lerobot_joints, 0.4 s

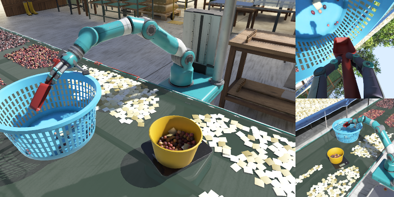R joints 20 44 52 26 34 -98, 720 -177 227, 87 -2 -49, 35 73 58, 11, tips 0 -12 122, 10 9 123, -10 17 123. Torso joints 507. Camera 1053 545 608, -65 -52 -55, -62 79 -2
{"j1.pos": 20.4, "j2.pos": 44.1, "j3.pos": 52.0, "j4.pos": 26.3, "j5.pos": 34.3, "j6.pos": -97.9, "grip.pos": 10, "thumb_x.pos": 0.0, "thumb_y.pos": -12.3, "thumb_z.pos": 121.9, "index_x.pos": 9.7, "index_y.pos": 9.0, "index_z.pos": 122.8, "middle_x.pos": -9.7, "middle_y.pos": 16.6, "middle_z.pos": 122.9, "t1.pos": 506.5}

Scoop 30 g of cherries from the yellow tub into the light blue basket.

{"j1.pos": 17.2, "j2.pos": 40.2, "j3.pos": 52.7, "j4.pos": 25.8, "j5.pos": 35.2, "j6.pos": -72.6, "grip.pos": 0, "thumb_x.pos": 0.0, "thumb_y.pos": -2.7, "thumb_z.pos": 117.9, "index_x.pos": 9.7, "index_y.pos": 10.5, "index_z.pos": 123.4, "middle_x.pos": -9.7, "middle_y.pos": -2.4, "middle_z.pos": 114.8, "t1.pos": 506.6}
